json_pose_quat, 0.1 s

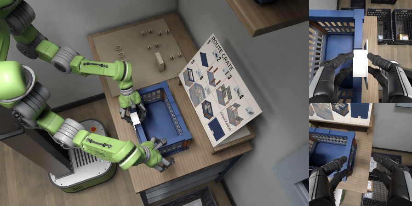R 473 -453 253, 53 10 -84, 18 -98 0, 61, tips 18 -39 147, 18 38 146, -18 38 146, -18 -38 146. L 417 -234 180, 0 -44 -90, -100 0 0, 27, tips 18 21 146, 18 -22 146, -18 -22 146, -18 22 146. Base. Camera 352 -742 1268, 14 45 -88, 94 -33 -2
{"right": {"position": [0.473, -0.453, 0.253], "rotation": [0.027, -0.956, -0.085, -0.281], "gripper": 0.061, "thumb": [0.018, -0.039, 0.147], "index": [0.018, 0.038, 0.146], "middle": [-0.018, 0.038, 0.146], "ring": [-0.018, -0.038, 0.146]}, "left": {"position": [0.417, -0.234, 0.180], "rotation": [0.159, 0.690, -0.688, 0.161], "gripper": 0.027, "thumb": [0.018, 0.021, 0.146], "index": [0.018, -0.022, 0.146], "middle": [-0.018, -0.022, 0.146], "ring": [-0.018, 0.022, 0.146]}, "base": [0.000, 0.000, 0.000]}

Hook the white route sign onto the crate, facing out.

{"right": {"thumb": [0.018, -0.039, 0.146], "ring": [-0.018, -0.039, 0.146]}, "left": {"position": [0.419, -0.234, 0.179], "gripper": 0.012, "thumb": [0.018, 0.005, 0.140], "index": [0.018, 0.001, 0.137], "middle": [-0.018, 0.000, 0.137], "ring": [-0.018, 0.000, 0.138]}}
